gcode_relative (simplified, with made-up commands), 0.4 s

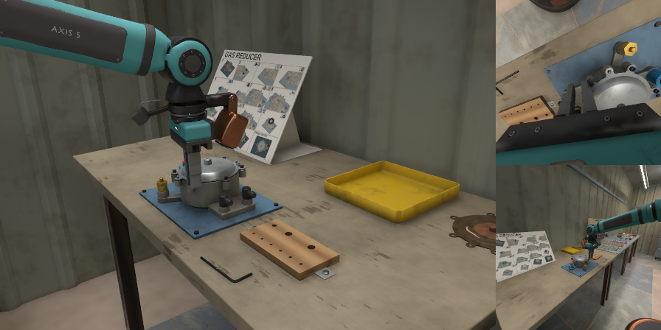R 626 -146 82, 0 0 -100, 30 95 0, 13. Base. Camera 194 -791 383, 62 70 -34, 74 -68 -5

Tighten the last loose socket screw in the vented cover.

G91 G1 X-6.6 Y6.2 Z-0.3
M100 (base) 0.0 -0.1 -0.1
